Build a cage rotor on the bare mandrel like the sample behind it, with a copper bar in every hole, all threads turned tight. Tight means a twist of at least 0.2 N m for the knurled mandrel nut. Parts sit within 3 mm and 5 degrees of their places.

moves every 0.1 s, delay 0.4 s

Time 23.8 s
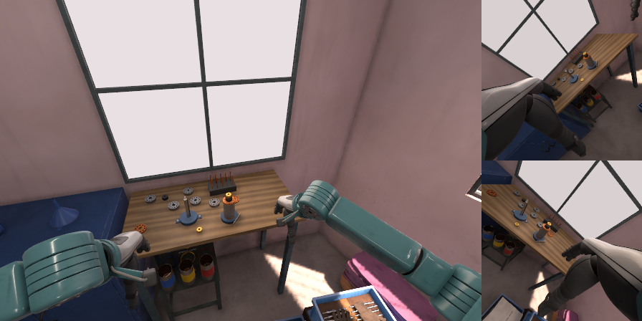C533 R535629360500600500480500598096t515488623i521606624m504606625e594592288 L447609311500600500520500402096t515512623i521394624m504394625e387579257 E488533

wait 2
L499499501500501501500
L498497503499503502500e498493503
L497495504498505503500e496487505
L495494505497506504500e494482507
L493492506497507505500e493478507
L490488508496508506500e493474507
L489485509496509506500e492469506
L487482509495509506500e491466505
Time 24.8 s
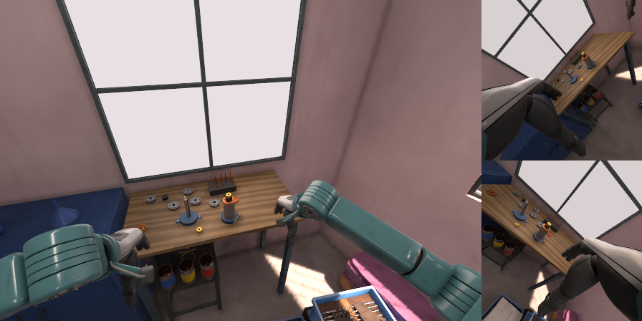C533 R535629360500600500480500598096t515488623i521606624m504606625e594592288 L446607312496600498514498401096t515512623i521394624m504394625e386574259 E488533

L484479508495508505500e492463503
L482475508495508504500e491461499
L481471508495507504500e492459497
L481467507496506503500e492458494
Re500501500 L481464506497505501500e493458489
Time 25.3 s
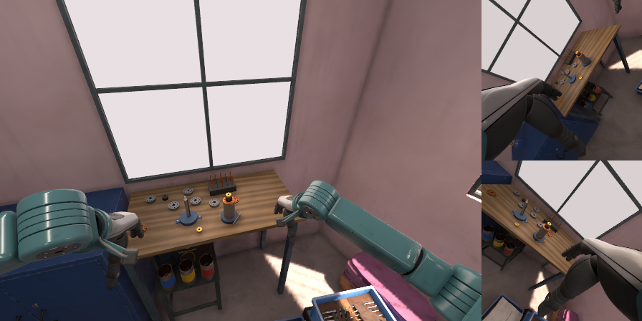C533 R535629360500600500480500598096t515488623i521606624m504606625e594592288 L439598316484598491499491400096t515512623i521394624m504394625e382558261 E488533

L482462504497505499500e493462486
L482459503499504497500e494462482
L484458502500503496500e495466481
L486457501502503495500e496471480
L489458500503503494500e497473479
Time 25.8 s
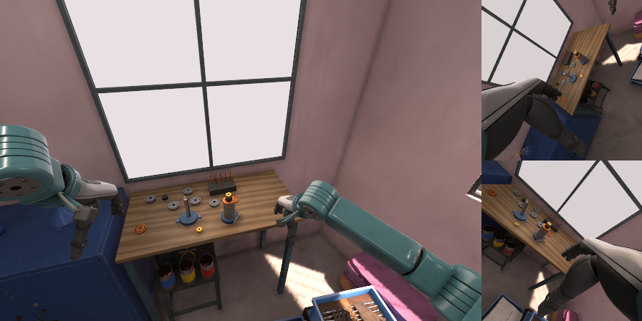C533 R535629360500600500480500598096t515488623i521606624m504606625e594592288 L428581319479597486488484402096t515512623i521394624m504394625e378536257 E488533

L490459499503502493500e497476478
L492461498504502493500e498481480
L493465497505502493500e498485481
L494470497505502494500e498489483
L496475497504502495500e499491487
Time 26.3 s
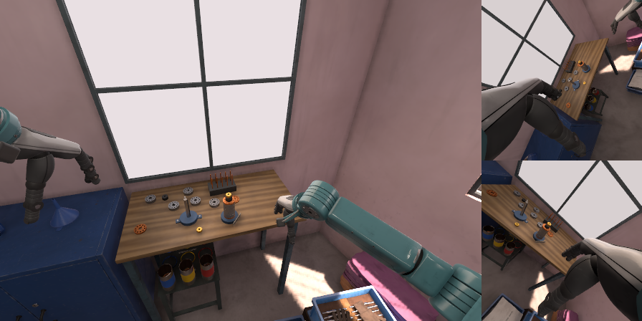C533 R535629360500600500480500598096t515488623i521606624m504606625e594592288 L421556320490599491481490402096t515512623i521394624m504394625e376520246 E488533

L497481498503501496500e500493490
L498487499502501498500e500495493
L499493499501500499500
hold
hold
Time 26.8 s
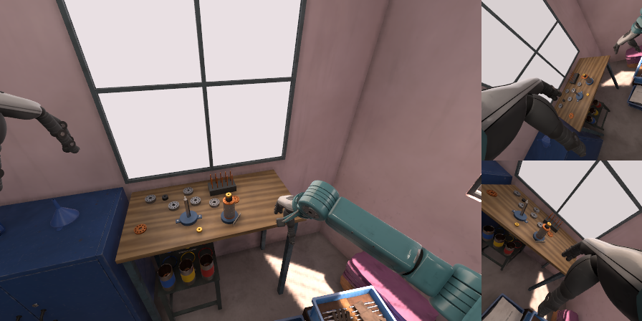C533 R535629360500600500480500598096t515488623i521606624m504606625e594592288 L419543319499600499477499403096t515512623i521394624m504394625e375514238 E488533

hold
R499499500
R498496501500499500500
R495492502501497500500e501494506
R493487504501496500500e501490509
R490482505501495501500e501487511
R488478505501494501500e501484513
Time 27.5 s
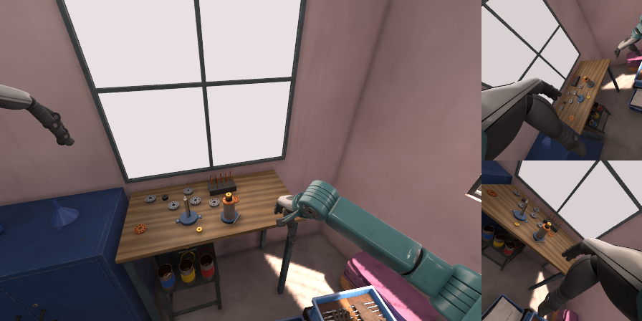C533 R534629360500600500480500598096t515488623i521606624m504606625e594592288 L419541318500600500477500403096t515512623i521394624m504394625e375514237 E488533

R487474504502493500500e501480515 L500500500
R487470504502492500500e502476517
R488466504501491499500e503472517
R489464503501490499500e502469517
R491462501501490499500e504465515
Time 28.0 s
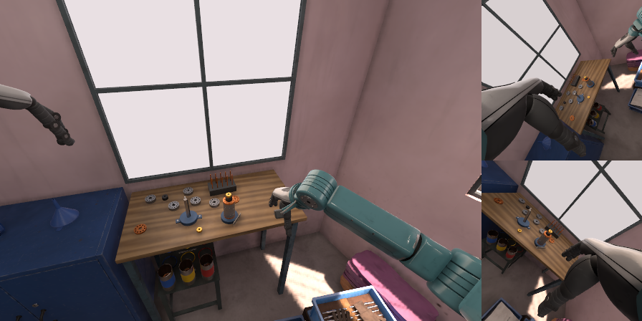C533 R530620362499600502471498596096t515488623i521606624m504606625e594584295 L419541318500600500477500403096t515512623i521394624m504394625e375514237 E488533

R493461499501491498500e505464513
R496459498501492497500e505459512
R499459497501492497500e507459508
R502459495500493498500e508459504
R505460493500494498500e508458501
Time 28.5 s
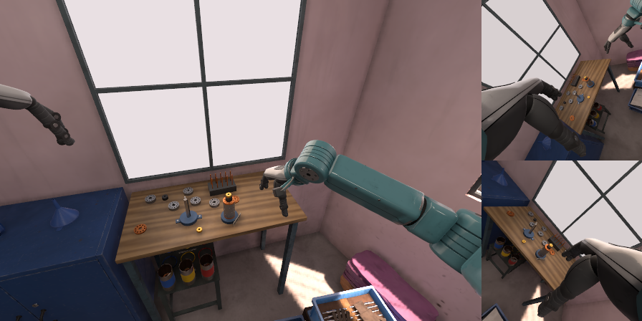C533 R524601363501600505455496589096t515488623i521606624m504606625e596567303 L419541319500600500477500403096t515512623i521394624m504394625e375514237 E488533

R508460492499495497500e509457498
R510461490499496498500e509459494 Le500500500
R511462489499497499500e510462491
R512464488499498499500e509464489
R513466487498499499500e510466486
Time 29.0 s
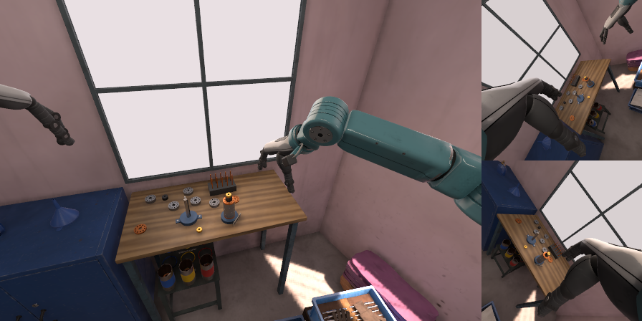C533 R525579361505600507444497583096t515488623i521606624m504606625e600545305 L419541319500600500477500403096t515512623i521394624m504394625e375514237 E488533

R513468486498499500500e510471485
R513470486498500501500e510474484
R512473486498500502500e510477483
R511476487498500502500e509480483
R510478487498500502500e508485485
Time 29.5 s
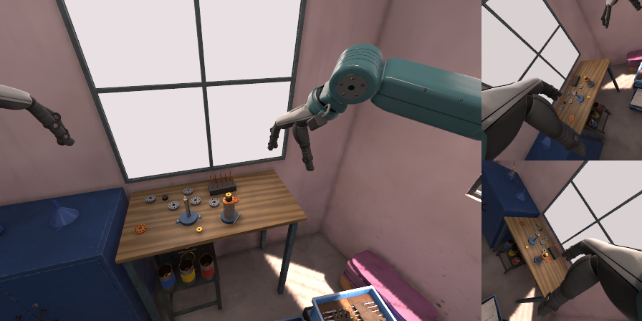C533 R531560354507600505440501580096t515488623i521606624m504606625e606526298 L419541318500600500477500403096t515512623i521394624m504394625e375513237 E488533

R508481488498500503500e507487486
R507484490e506489488
R506487492499501502500e505492490
R504491494499501502500e504495492
R502494495e503498495
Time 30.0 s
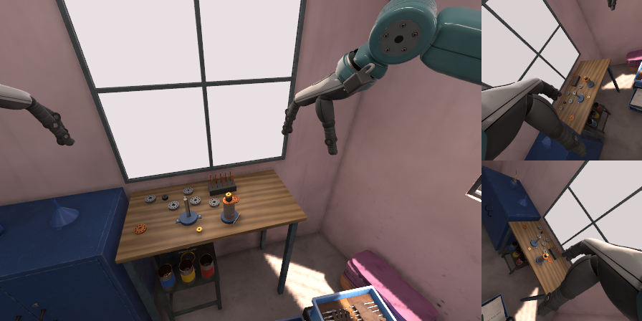C533 R537547347503600502440501580096t515488623i521606624m504606625e611516290 L419541319500600500477500403096t515512623i521394624m504394625e375514237 E488533

R501496498e501498497
hold
R500500500
hold
hold
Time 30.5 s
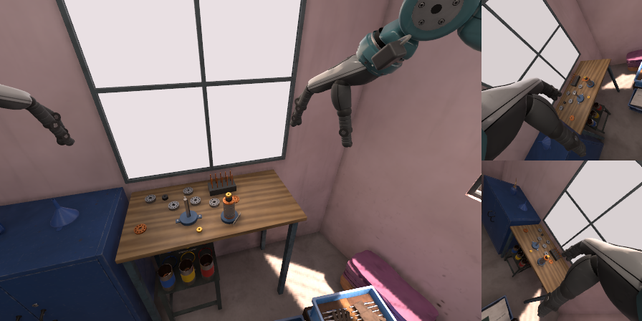C533 R539541343500600500440500580096t515488623i521606624m504606625e612514286 L419541319500600500477500403096t515512623i521394624m504394625e375514237 E488533

B502501500
B510505500
B523511500
B536517500
R495502507499500500500 B546521500
B550523500
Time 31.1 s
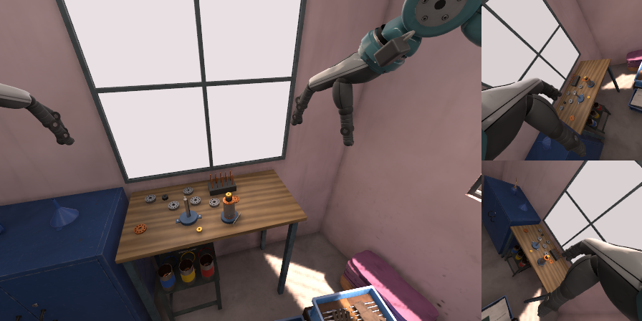C533 R539541343500600500440500580096t515488623i521606624m504606625e611513287 L419541319500600500477500403096t515512623i521394624m504394625e374513239 E488533

B549522500
B542519500
R503499496 B531514500
B517508500
B507502500
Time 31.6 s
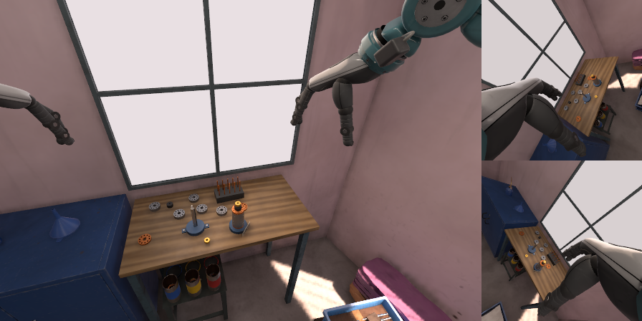C533 R539541343500600500441500580096t515488623i521606624m504606625e611513288 L419541318500600499477500403096t515512623i521394624m504394625e374513239 E488533

B508499501
B519499502
B532499503
B543499504
B551498505
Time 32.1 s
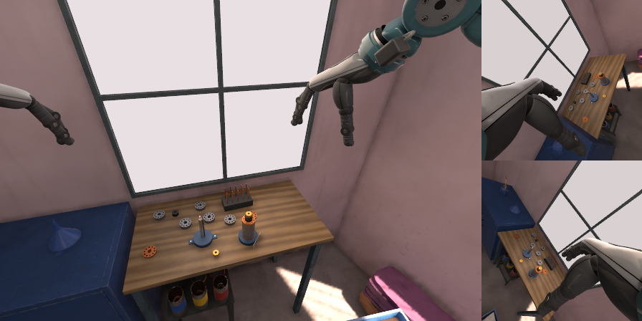C533 R539541343500600500440500580096t515488623i521606624m504606625e613514287 L419541319500600500477500403096t515512623i521394624m504394625e375513238 E488533

B558498506
B562498507
B564498507
B565498507
B564499507
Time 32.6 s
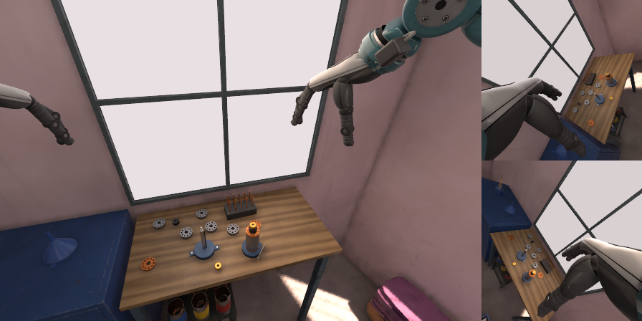C533 R539541343500600500441500580096t515488623i521606624m504606625e612514286 L419541319500600500477500403096t515512623i521394624m504394625e375513237 E488533

B560499506
B553498505
B546498505
B537499504
B527499503
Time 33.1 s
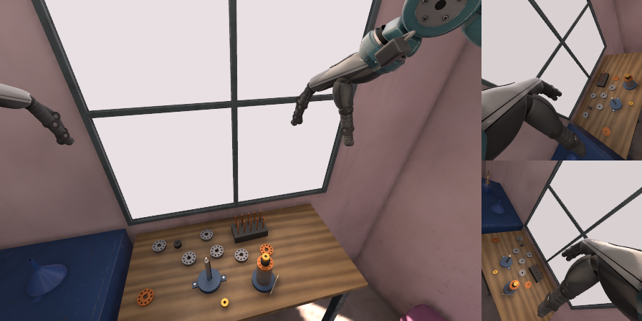C533 R539541343500600500440500580096t515488623i521606624m504606625e612514289 L419541318500600499477500403096t515512623i521394624m504394625e374513239 E488533

B516499502
hold
hold
hold
hold
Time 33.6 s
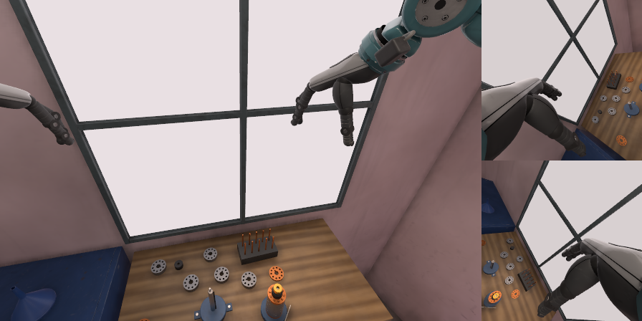C533 R539541343500600500440500580096t515488623i521606624m504606625e612514286 L419541318500600499477499403096t515512623i521394624m504394625e375513237 E488533

hold
hold
hold
hold
hold
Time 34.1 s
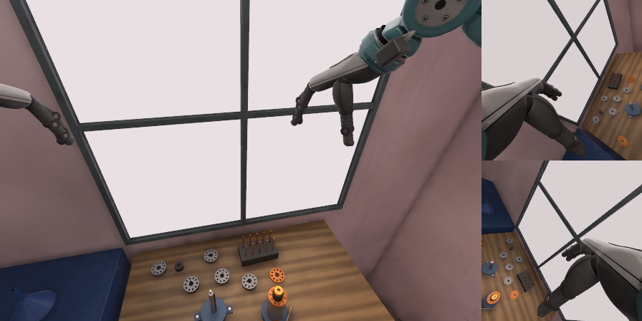C533 R539541343500600500440500580096t515488623i521606624m504606625e612514286 L419541319500600500477500403096t515512623i521394624m504394625e375513238 E488533

hold
hold
R500501500 L500501500
R500503499e500508503 L500503499e499508503
R500507500e500515505 L500507500e498515505
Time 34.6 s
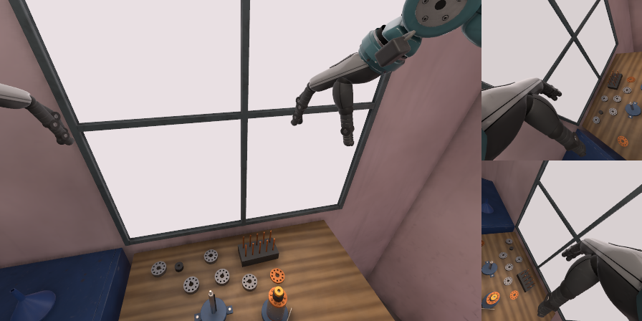C533 R539541343500600500440500580096t515488623i521606624m504606625e612514286 L419541319500600500477500403096t515512623i521394624m504394625e375513237 E488533

R500511501e500519505 L500511501e498519505
R500514501e500521505 L500514501e498521504
R500517500e500524505 L500517500e498524504
R500519500e500526505 L500519500e498526504
R500522500e500528504 L500522500e498528504
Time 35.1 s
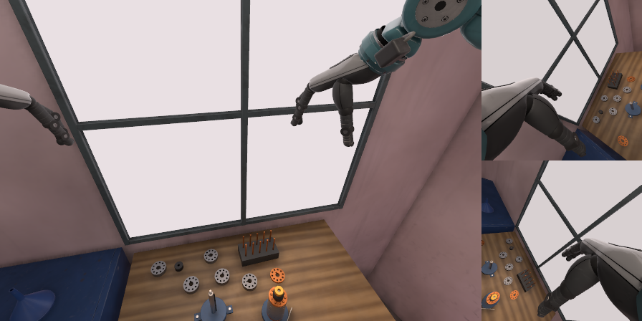C533 R539541343500600500440500580096t515488623i521606624m504606625e612517288 L419541319500600500477500403096t515512623i521394624m504394625e374517239 E488533

R500526500e501530504 L500526500e498530504
R500525500e500528504 L500525500e498528503
R500522500e500526503 L500522500e499526503
R500521500e500526504 L500521500e499526504
R500520500e500524503 L500520500e499524504
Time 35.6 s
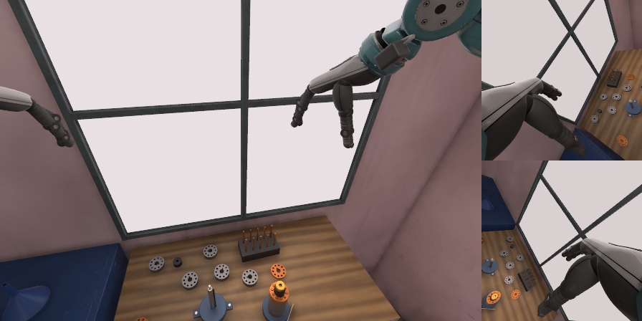C533 R539542343500600500441500580096t515488623i521606624m504606625e613522290 L419542318500600500477500403096t515512623i521394624m504394625e373521240 E488533

R500518500e499522503 L500518500e500521503
R500520500e499524503 L500520500e499524503
R500523500e500526504 L500522500e499526504
R500520501e500523503 L500520501e499523503
R500519501e499522503 L500520501e499522503
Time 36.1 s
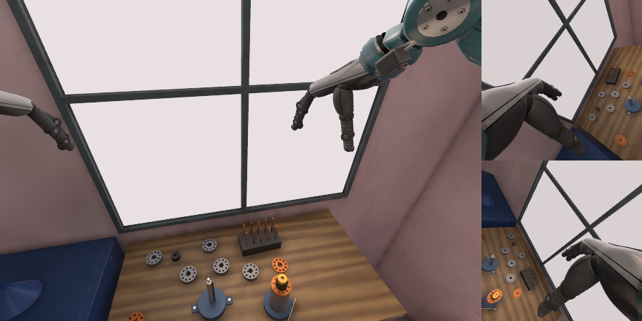C533 R540543342500600500440500580096t515488623i521606624m504606625e613524290 L420543317500600500477500403096t515512623i521394624m504394625e373524241 E488533

R500520500e499523503 L500520500e499523503
R500522500e500525504 L500522500e499525504
R500520500e500523504 L500519500e499523504
R500517500e500519503 L500517500e499520503
R500516500e499518503 L500516500e499518502
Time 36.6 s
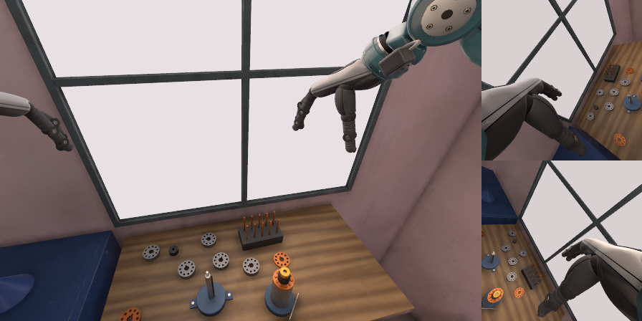C533 R540543341500600500441500580096t515488623i521606624m504606625e613526291 L420543316500600500477500403096t515512623i521394624m504394625e372526241 E488533

R500516500e499519503 L500516500e500519503
R500520500e499523504 L500520500e499523504
R500520500e499522504 L500520501e499522504
R500519501e500521504 L500519501e499521503
R500517500e499520504 L500517500e499520503
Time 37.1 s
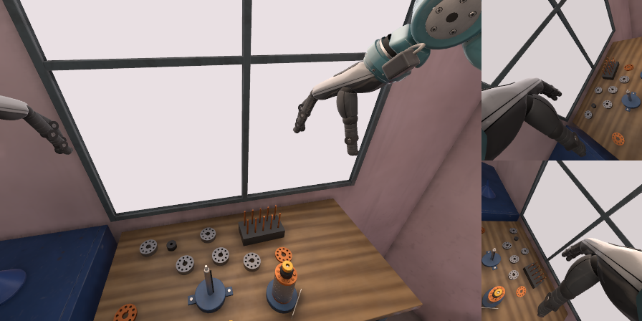C533 R540543339500600500440500580096t515488623i521606624m504606625e613528291 L420543314500600500477500403096t515512623i521394624m504394625e372527241 E488533

R500519500e499521504 L500519500499500500500e499522504
R500522500499500500500e500524504 L500521500e499524504
R500522500e499525505 L500522500e498526504
R500522500e499526505 L500522500e498526504
R500522500e500526505 L500523500e498527505
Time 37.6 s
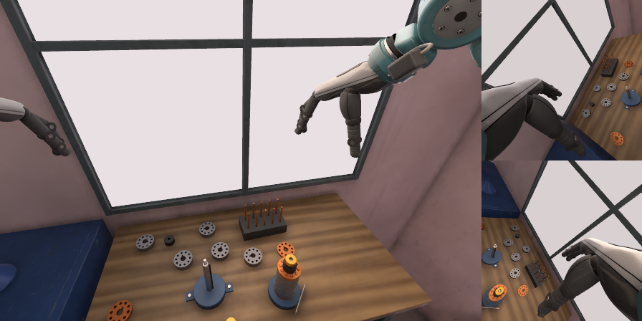C533 R541543337500600500440500580096t515488623i521606624m504606625e614529290 L421543312500600500477500403096t515512623i521394624m504394625e372529241 E488533

R500523500e500526505 L500523500e498526504
R500522501e500526505 L500522500e498526504
R500522501e499526506 L500522500e498526505
R500523500e500527506 L500523501e498527505
R500524500e500527506 L500523501e498527505
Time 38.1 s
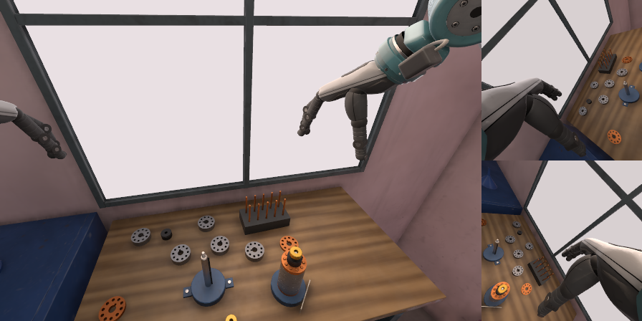C533 R541543334500600499441501580096t515488623i521606624m504606625e614531290 L421543309500600499477499403096t515512623i521394624m504394625e372531240 E488533

R500523500e500527506 L500523500e498528506
R500523500e500527507 L500524500e497528506
R500522500e500526506 L500523500e498526505
R500522500e499525507 L500521500e498525506
R500521500e499526507 L500521499e498527507
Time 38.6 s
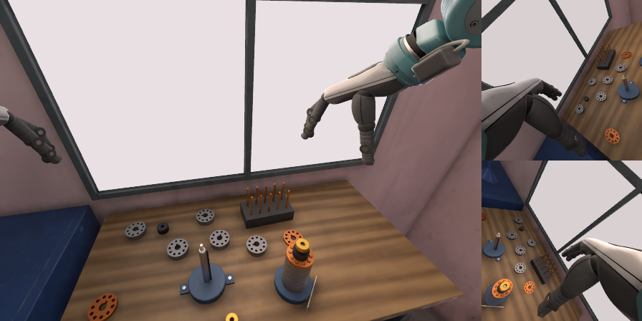C533 R542543330500600499441501580096t515488623i521606624m504606625e615532288 L422542305500600499477499403096t515512623i521394624m504394625e371532238 E488533

R500522500e499527508 L500522500e498527507
R500520499e499526508 L500520500e498526508
R500518499e498525509 L500517499e499525509
R500514499e497521509 L500514499500500500500e499522509
R500511499e498517507 L500511500e499518507
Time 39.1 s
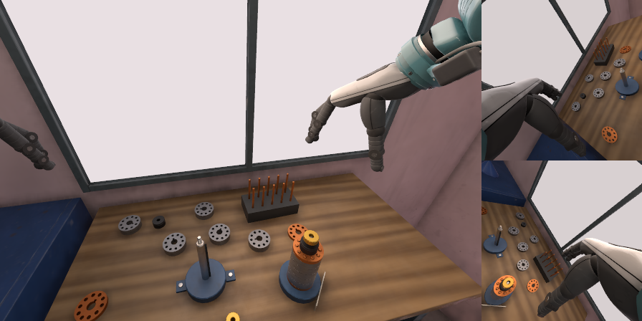C533 R543542324500600499441501580096t515488623i521606624m504606625e616533287 L423542300500600499477499403096t515512623i521394624m504394625e371533236 E488533

R500508499e498512505 L501508500e499512505
R500504499501500500500e499507503 L501504499e500507503
Re499504502 L500502499500500500500e500505502
hold
L500501500
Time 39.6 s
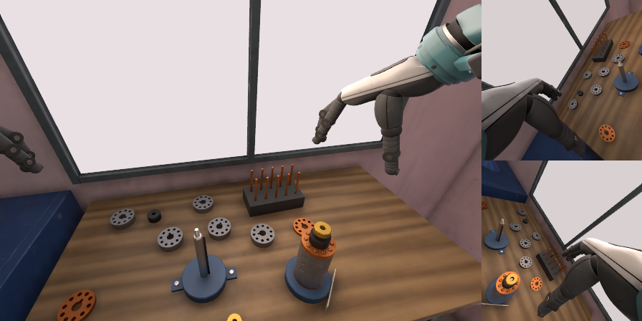C533 R544540320500600499441501580096t515488623i521606624m504606625e616534286 L424540295500600499477499403096t515512623i521394624m504394625e372534236 E488533

hold
hold
E505505
E521522
E541544
E551554
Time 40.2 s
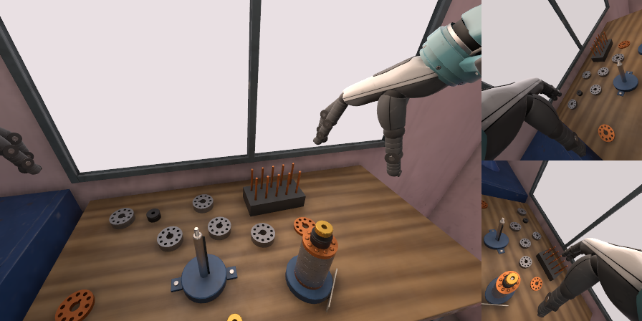C533 R544540320500600500441500580096t515488623i521606624m504606625e616535287 L424540295500600499477499403096t515512623i521394624m504394625e372535237 E488533

E542545
hold
hold
hold
hold
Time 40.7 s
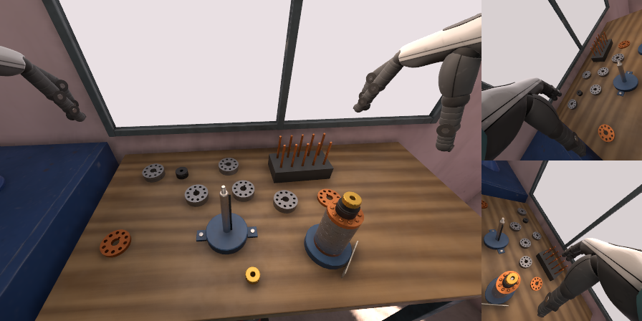C545 R562535311500600500457500590096t515488623i521606624m504606625e625530265 L439535311500600499459499409096t515512623i521394624m504394625e376530264 E500545

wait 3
Lm500503500
Li498500500m500520498
Li496500500m500547483
Li495500500m502556459
Lm502541454
Li498500500m502517466
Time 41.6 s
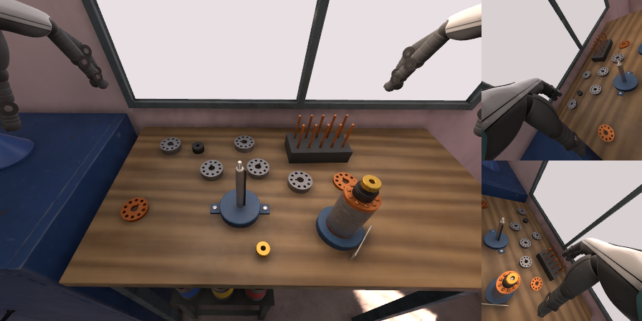C547 R563535310500600500459500591096t515488623i521606624m504606625e626530263 L441534312500600499457499410096t515512623i521394624m504396625e377530267 E501546

hold
hold
L500503500500499499500t500499500i499501500
L500508500499498498500t500494501i499507501m500500499
L499517500497496496500t500489501i500511501
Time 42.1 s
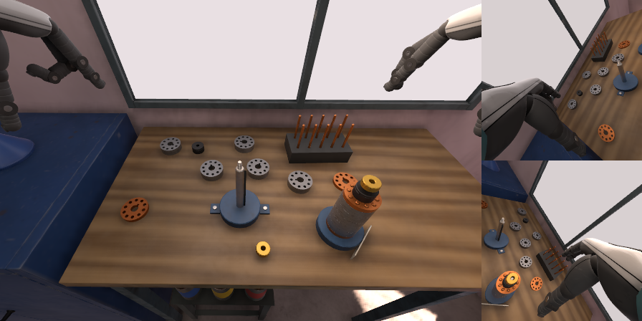C547 R563535310500600500459500591096t515488623i521606624m504606625e626530263 L441534312500600499457499410071t515512623i516396624m506456577e377530267 E501546

L498528500496494493500t500485501i500513501
L498542500494490489500t500488502i500511502m500500499
L498552500493488486500t500499500i500502500m501500500
L497560499492486483500t500498500i500502500m500500501
L497564499493486482500t500486500i501512500m500500499
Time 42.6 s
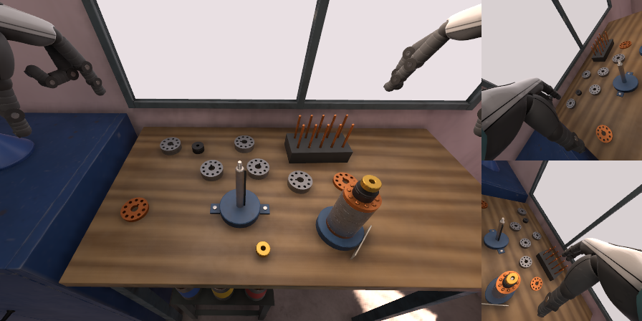C547 R563535310500600500459500591096t515488623i521606624m504606625e626530263 L441540312504600497461499408059t515504624i515404625m506456574e374533263 E501546

L497562498494486482500t500501500i500500499m499500500
L498557498496488484500t500498500i500502500
L498546499498491488500t500506499i500494499
L499534499499494491500t500502499i500497500
L499520500499496495500
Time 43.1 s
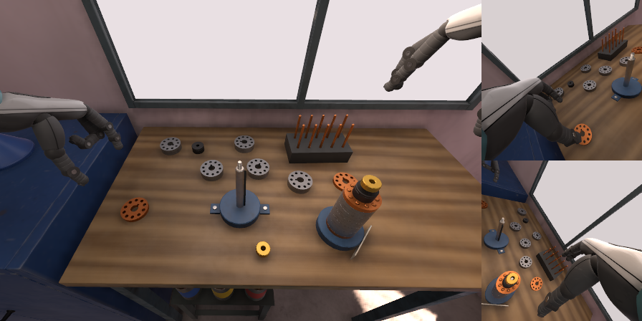C546 R563535310500600500459500591096t515488623i521606624m504606625e626530263 L441569312534593488482494402040t515491625i516416626m506456574e367540243 E501546

L499510500500498498500
L500504500
hold
hold
hold
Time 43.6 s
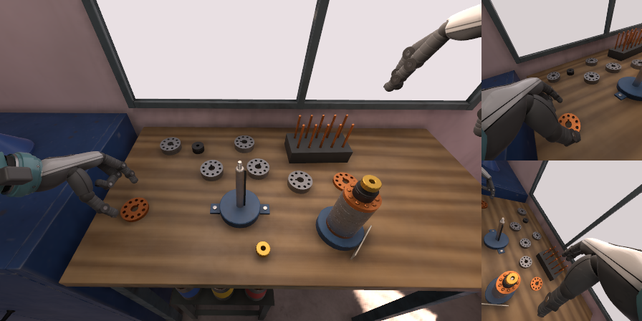C547 R563535310500600500459500591096t515488623i521606624m504606625e626530263 L441588311551585490494492400047t515496624i515411625m506456574e366540237 E501546

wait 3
L500503500
L500506500
L500512501
L500517501
L500518500
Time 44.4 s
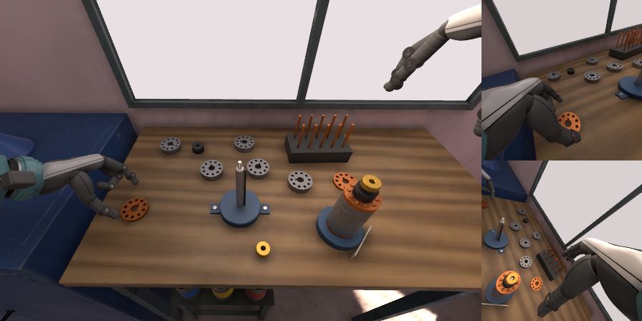C547 R563535310500600500459500591096t515488623i521606624m504606625e626530263 L441589311551585491494493400047t515496624i515411625m506456574e365540237 E501546

L500517500
L500512500
L500507500
L500503500
hold
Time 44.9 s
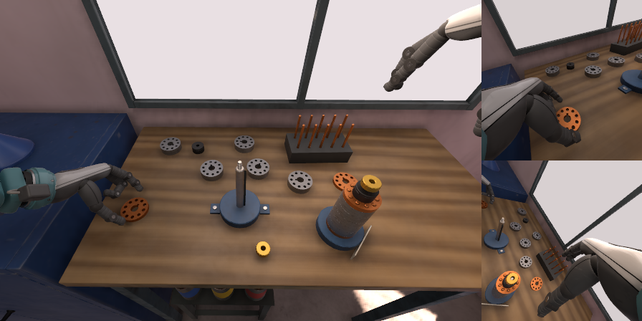C546 R563535310500600500459500591096t515488623i521606624m504606625e626530263 L441598311551585491494493400047t515496624i515411625m506456574e366542238 E501546

hold
Lt500495500i500505500
L500499500
Lt500495500
Lt500495500i500505500
Li500505500
Lt500496500
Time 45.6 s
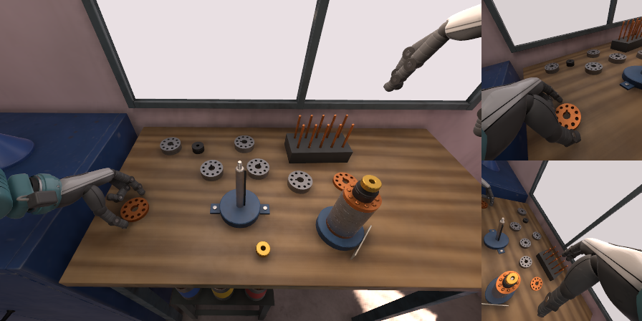C547 R563535310500600500459500591096t515488623i521606624m504606625e626530263 L441599311551585491494493400044t515494624i516413626m506456574e366543238 E501546

Lt500497500i500505500
Lt500496500i499500500
Li500499500
Lt500496500i500498500
Lt500496500
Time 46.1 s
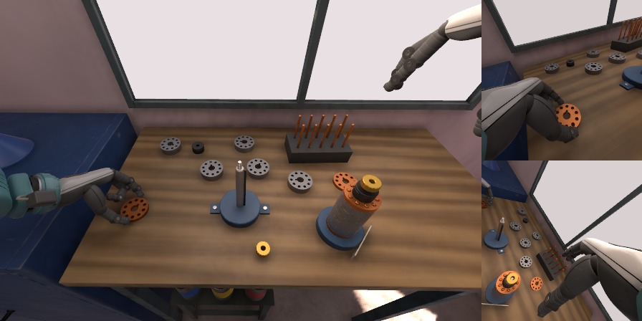C547 R563535310500600500459500591096t515488623i521606624m504606625e626530263 L441599311551585491494493400035t515487624i515419626m506456574e366543238 E501546

Lt500496500
Lt500496500
Lt500496500
Li500506499
Lt500487497i501516498m501500497
Lt501478494i502525495
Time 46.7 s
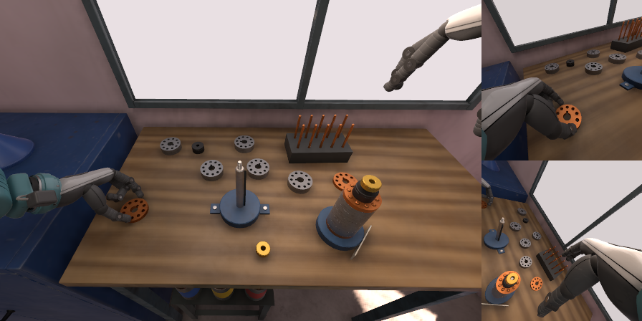C546 R563535310500600500459500591096t515488623i521606624m504606625e626530263 L441599311551585491494493400029t516482624i515419626m506456574e366543238 E501546

Lt502475493i503524495m501500497
Li502521495m500500497
Lm500500497
Lm500500497
Lm500500497
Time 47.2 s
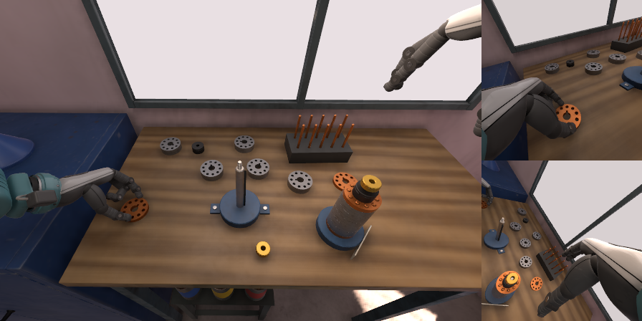C546 R563535310500600500459500591096t515488623i521606624m504606625e626530263 L441598311551585491494493400024t515480624i516425625m506456572e366543238 E501546

hold
Lm500500497
L500501500
Lm500500497
L500500500
L500499500
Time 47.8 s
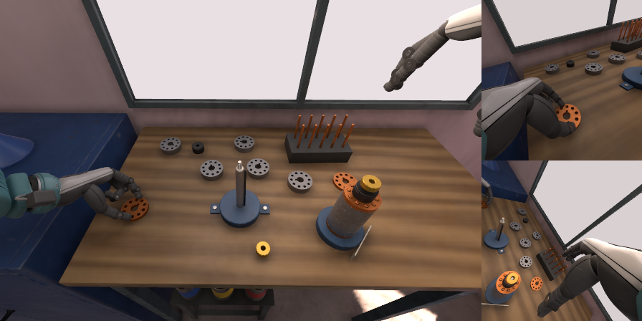C546 R563535310500600500459500591096t515488623i521606624m504606625e626530263 L441598311551585491494493400024t515479624i516425625m507456565e366543238 E501546

Lm500499499
L500497500
L500496500
L500495500t502480495i502518496
L500494500t501488497i501510498
L500494500t500492498i500507499
L500493500500501500500
